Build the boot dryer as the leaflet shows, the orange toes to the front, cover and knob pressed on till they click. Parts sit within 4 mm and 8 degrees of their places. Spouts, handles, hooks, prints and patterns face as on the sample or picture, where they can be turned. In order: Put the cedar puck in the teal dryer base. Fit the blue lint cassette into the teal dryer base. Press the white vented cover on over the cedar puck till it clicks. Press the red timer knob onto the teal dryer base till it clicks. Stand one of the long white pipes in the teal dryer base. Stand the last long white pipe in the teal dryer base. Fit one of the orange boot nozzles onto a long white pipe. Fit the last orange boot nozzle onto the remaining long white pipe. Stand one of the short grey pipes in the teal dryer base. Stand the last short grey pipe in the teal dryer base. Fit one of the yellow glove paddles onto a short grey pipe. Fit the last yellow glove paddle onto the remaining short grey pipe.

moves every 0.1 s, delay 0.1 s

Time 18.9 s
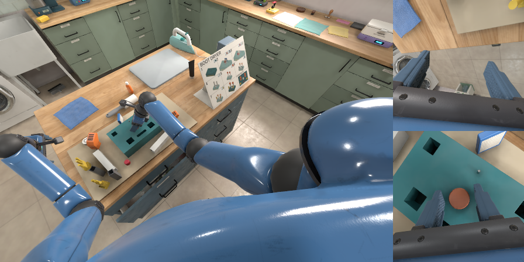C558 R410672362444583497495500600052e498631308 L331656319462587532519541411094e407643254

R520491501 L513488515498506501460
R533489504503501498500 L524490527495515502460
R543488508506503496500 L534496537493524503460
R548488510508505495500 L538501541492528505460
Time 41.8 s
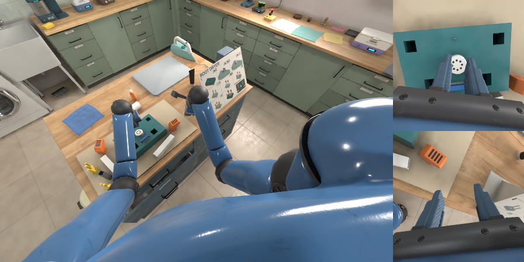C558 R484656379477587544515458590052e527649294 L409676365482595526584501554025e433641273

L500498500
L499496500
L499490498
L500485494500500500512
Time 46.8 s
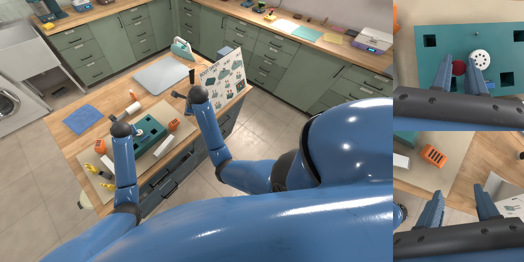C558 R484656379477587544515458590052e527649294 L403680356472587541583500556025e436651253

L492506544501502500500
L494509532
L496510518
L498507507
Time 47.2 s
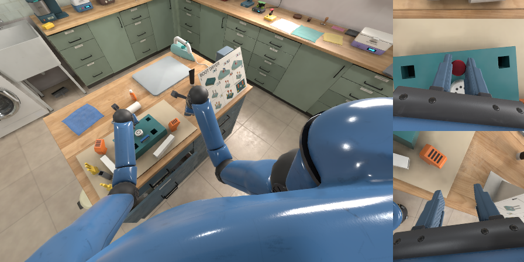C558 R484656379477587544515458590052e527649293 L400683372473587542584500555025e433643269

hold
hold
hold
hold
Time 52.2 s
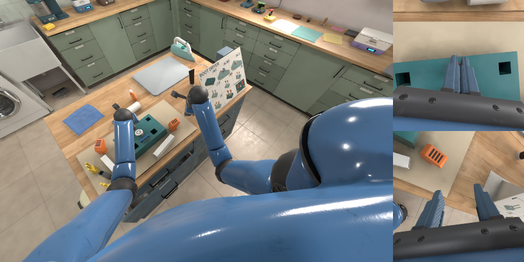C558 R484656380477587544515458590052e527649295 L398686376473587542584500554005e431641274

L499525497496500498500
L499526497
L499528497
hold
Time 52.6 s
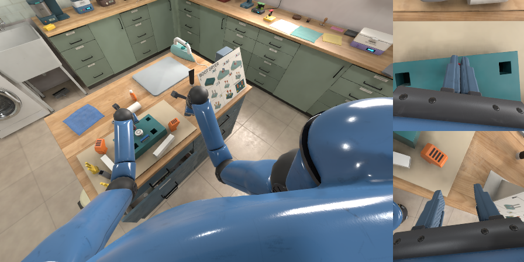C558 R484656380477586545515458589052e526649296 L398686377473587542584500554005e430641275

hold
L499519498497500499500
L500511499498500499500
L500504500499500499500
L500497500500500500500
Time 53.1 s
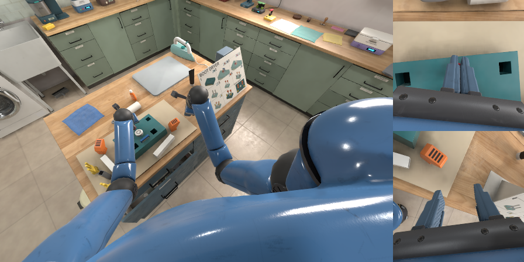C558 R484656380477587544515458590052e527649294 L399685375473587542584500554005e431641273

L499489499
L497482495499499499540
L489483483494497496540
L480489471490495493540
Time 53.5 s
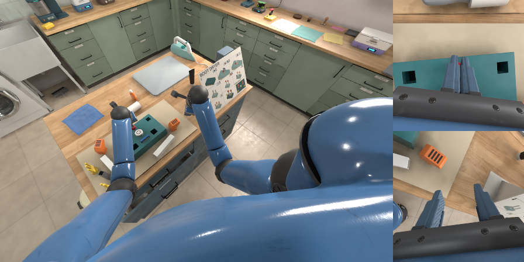C558 R484656379477587544515458590052e527649294 L398680373474588540583500555005e431641272

L475497466488494491540
L474503465487494490536
L475505465487494490500
L476506465487493490500
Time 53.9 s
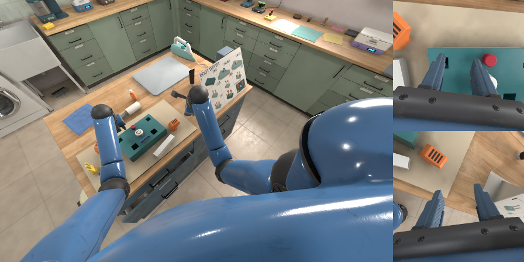C558 R484656379477587544515458590052e527649294 L387680358484596521578499563050e425640272

L477507465487493490500
L477508465487494489500
L477510466488494489500
L478512467489493489500
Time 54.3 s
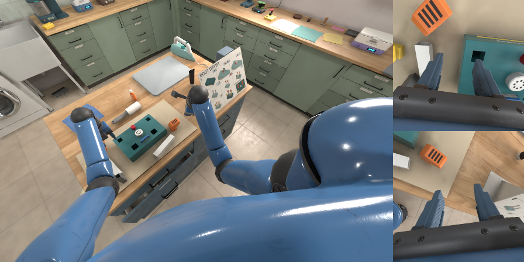C558 R484656379477587544515458590052e527649294 L376683342499600501571500570051e416637273

L479514468489493489500
L481516470490494489500
L488517479493496492500
L494515487496498496500
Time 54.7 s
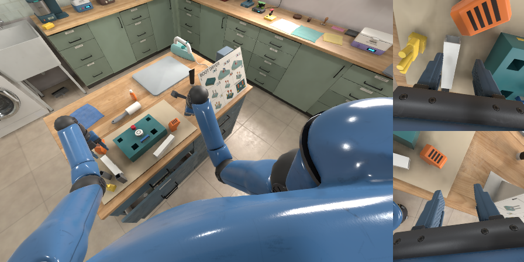C558 R484656379477587544515458590052e527649294 L368690329517598487564499577051e407633273

L498509494
hold
hold
hold
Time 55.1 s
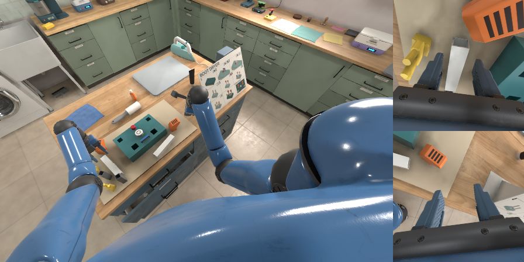C558 R484656379477587544515458590052e527649294 L367693327519597485563500577051e405632272

L500507500
L500515499
L501518499
L501518499500501501500
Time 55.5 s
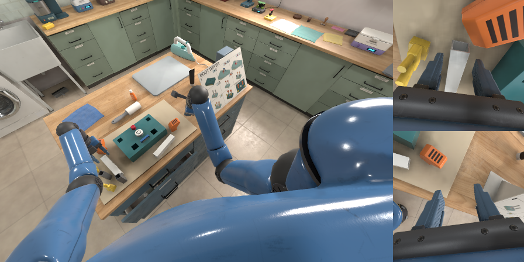C558 R484656379477587544515458590052e527649294 L367697327519597485563500577051e405632273

L501516499
L501512498
L501505499
hold
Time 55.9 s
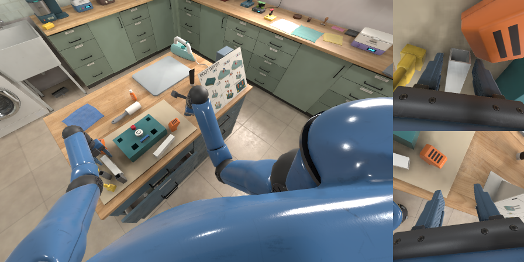C558 R484656379477587544515458590052e527649294 L368704326518597484564501577051e405632273

L500500500500500500460
L500500500500500500460
L500499500500500500460
hold
L500500499
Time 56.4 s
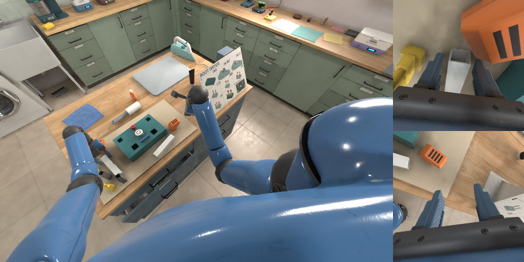C558 R484656379477587544515458590052e527649294 L368704326518597484564501577044e405632273

L500500499500500500463
hold
hold
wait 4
L500490500
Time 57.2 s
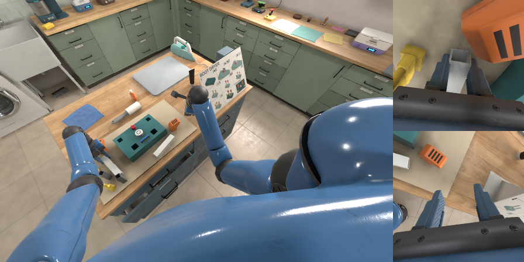C558 R484656379477587544515458590052e527649294 L368704326518597484564500577031e405632273

L500477500
L501464501503500503500
L502456502505500506500
L505457503509500511500
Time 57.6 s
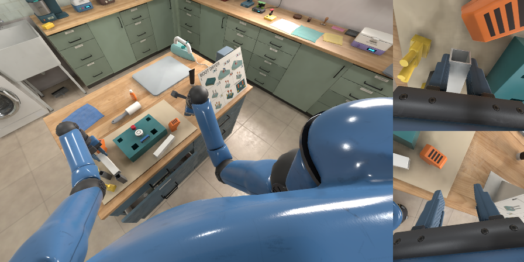C558 R484656379477587544515458590052e527649294 L368692326515598487564500577031e407635270

L507461506513500516500
L511462507516501519500
L515459509519501522500
L520457511521501524500
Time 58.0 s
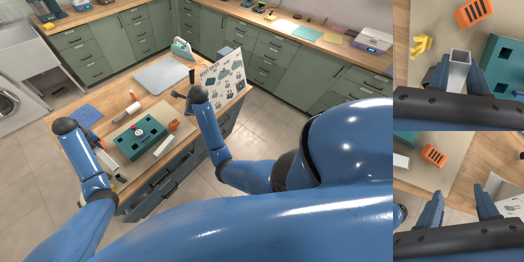C558 R484656379477587544515458590052e527649294 L371674329489599509565500576031e417643262

L524458512521501524500
L528460512521501524500
L533464513522501525500
L537471514522501525500
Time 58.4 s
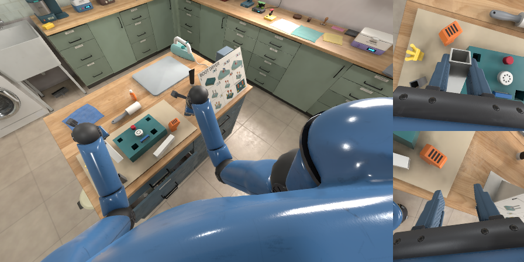C558 R484656379477587544515458590052e527649294 L382656334455581538565500576031e431651250

L541478514522501525500
L542489513522501524500
L541503512521501523500
L535512510517502519500
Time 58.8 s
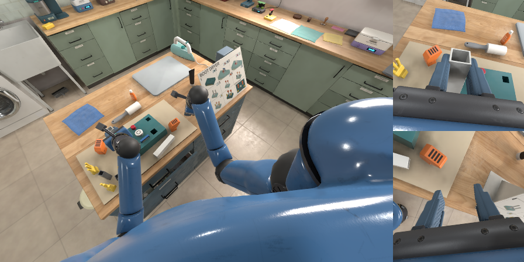C558 R484656379477587544515458590052e527649294 L400649340431543559565500576031e441655234

L523517506510503511500
L511516503504502504500
hold
L500502500500500500500
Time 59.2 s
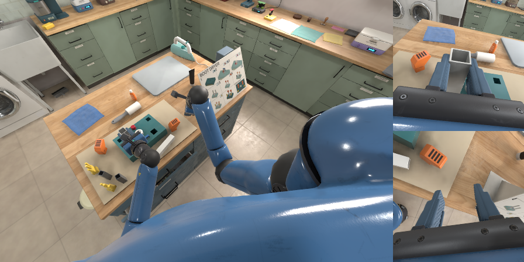C558 R484656379477587544515458590052e527649294 L409655342428524565567500574031e442656226

hold
hold
L500502500
L500505500
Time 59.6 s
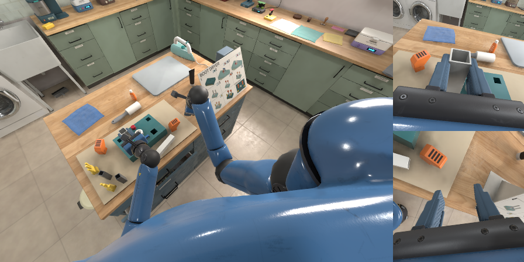C558 R484656379477587544515458590052e527649294 L409655342428524565567500574031e442656226

L500506499
L500506499
L500508500
L499509500499499500500
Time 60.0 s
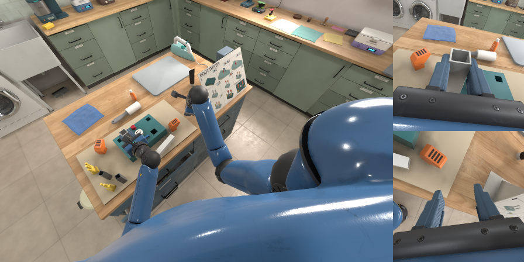C558 R484656379477587544515458590052e527649294 L409658342428524565567500574031e442656225

hold
L499504500499500499500
L499504500
hold
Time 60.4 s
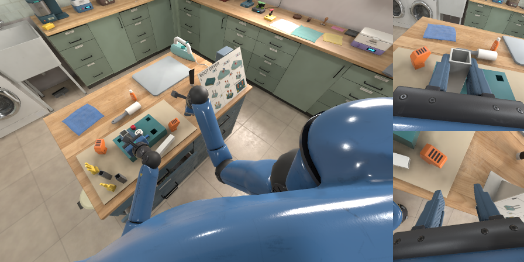C558 R484656380477587544515458590052e527649294 L408659342428524565567500574031e441656225

hold
L500509500499500500500
L500515500
L499517500
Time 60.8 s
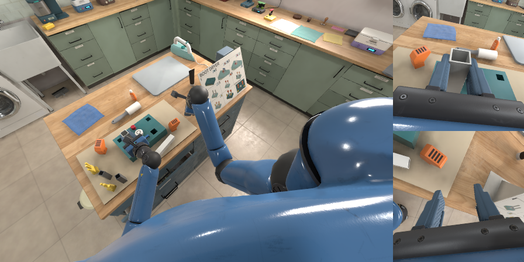C558 R484656380477587544515458590052e527649294 L408661342428524565567500574031e441656225

L499517500
L498518499498500498500
L498516499497500498500
L499506500499499499500
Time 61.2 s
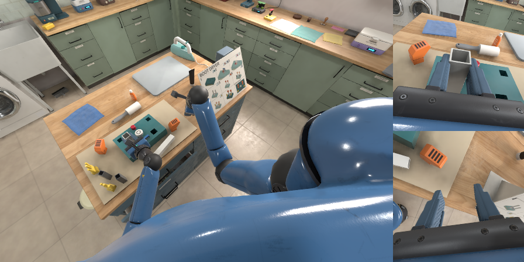C558 R484656380477587544515458590052e527649294 L408666342428524565567500574031e441656225

L500501500500500500517
L500500500500500500500
hold
hold
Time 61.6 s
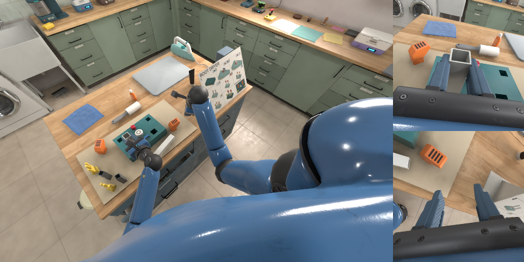C558 R484656379477587544515458590052e527649294 L409666342428523565567500574031e442656224

hold
hold
L500499500
hold
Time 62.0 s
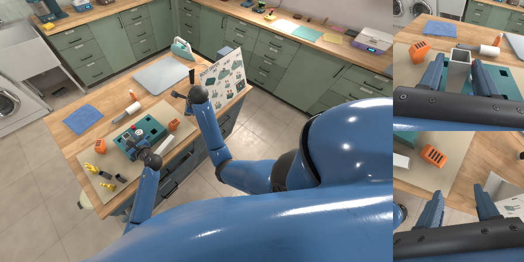C558 R484656379477587544515458590052e527649294 L409666342428524565567500574048e442656224

hold
R507498500501501499500 L508497493
R516498502 L516495486501500498504
R526510507501501498500 L519499485507502485500
R533524512502502497500 L519504488513503471500
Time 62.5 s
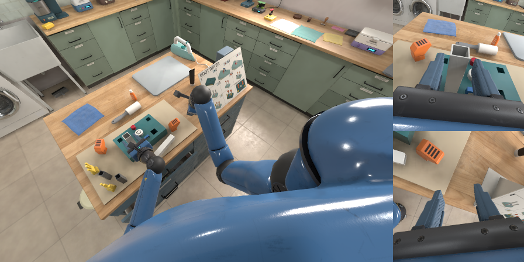C558 R489656380479587545515457589052e528650293 L413665338429526566567495574048e441655222

R534532514502502496500 L517508492515502464500
R531533515501502496500 L515511495514500462500
R523527511501502497500 L514514496512499461500
R515518507 L513515496510498460500
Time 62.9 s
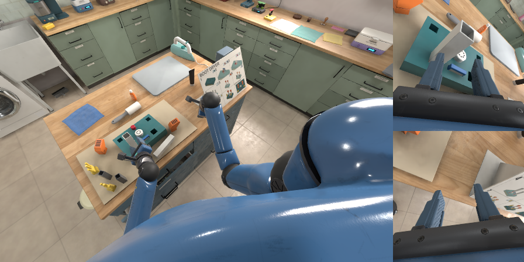C558 R503670387485587547515455588052e533651290 L421669335450544575551446566051e440655213

R508509503 L513514496507496460500
L513514496505495459500
L513515497502494459500
L513516497499492460500
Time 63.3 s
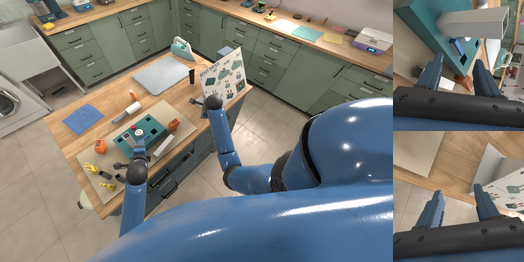C558 R506673388486586548515454587052e535652288 L426676333477559578503421561052e442654209

L513515498497491460500
L512515498494491460500
L512515498492491461500
L512515498489490462500
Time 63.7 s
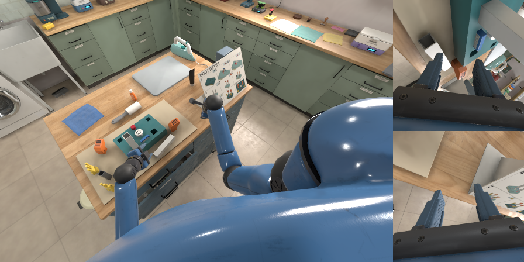C558 R506673388486586548515454587052e535652288 L432683332506568573449440561052e444655211

L511514499487489464500
L510513499485490467500
L508513500487493474500
L506511502491495483500
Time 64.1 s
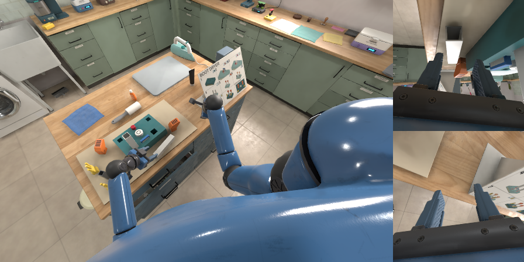C558 R506673388486586548515454587052e535652288 L436689332533571562419488558052e443655219

L503507501496497492500
hold
hold
hold
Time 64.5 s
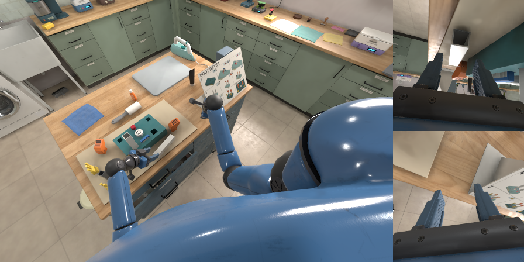C558 R506673388486586548515454587052e535652288 L437692332539570559416500555052e442656223

L503508502499501501500
L505517505
L505521507
L505522507
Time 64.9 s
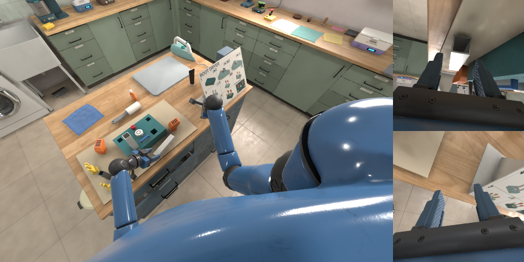C558 R506673388486586548515454587052e535652288 L439697334539571558417500556052e442656224

L504518506
L503512504
L502506502
hold
